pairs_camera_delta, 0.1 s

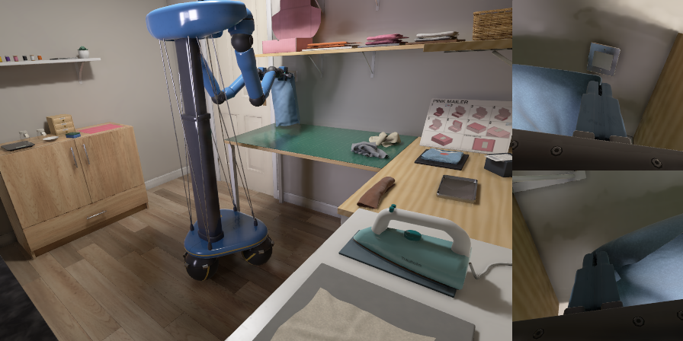R 252 -700 2224, 65 -13 75, -6 97 22, 3. L 106 -737 2345, 65 -13 75, 6 -97 -22, 2. Base. Camera 1380, -6 -93 -36

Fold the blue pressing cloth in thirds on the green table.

R: position x=+17 y=-5 z=+20 rotation rx=+0.3 ry=+0.1 rz=-0.2 grip=+2 | L: position x=+17 y=-5 z=+20 rotation rx=+0.4 ry=+0.1 rz=-0.3 grip=-1 | base forward=+0 left=+0 turn_left=+0.0
